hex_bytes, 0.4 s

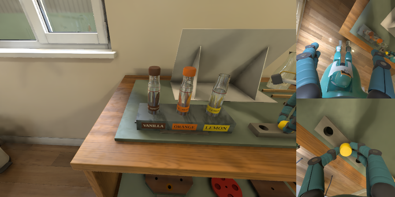R 394 235 248, 0 100 0, 69 0 73, 21, tips 0 -21 145, 12 17 146, -12 18 146. L -131 -146 215, 0 100 0, 89 0 45, 126, tips 0 75 145, 12 -74 147, -12 -74 147. Base. Head -27 31. Camera 281, 0 52 86, 100 0 0

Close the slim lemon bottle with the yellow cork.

8008007D5800800800F2F800800800800800800800800800800800800800800800000800800800800800800800800800800800800800800
